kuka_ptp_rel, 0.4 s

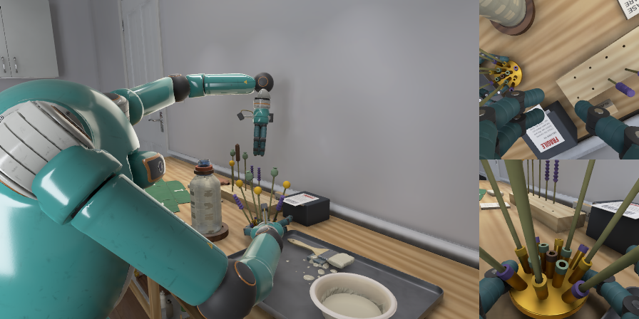R joints 58 17 -63 75 112 -10 14, 479 216 35, 26 94 -21, 96 -23 14, 87, tips 0 -52 148, 12 76 146, -12 27 147. L joints 101 81 -81 76 -69 94 93, 509 402 233, -11 -11 -99, 25 96 -13, 30, tips 0 25 145, 12 -23 146, -12 -23 147. Torso joints 456. Base. Camera 211 -711 447, 20 96 -21, 98 -21 -3

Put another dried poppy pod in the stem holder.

R: GRIP(71.5)
L: PTP_REL {A1 -4.18, A2 4.22, A3 0.70, A4 -9.79, A5 -2.75, A6 -0.52, A7 -19.18}
L: GRIP(30.2)
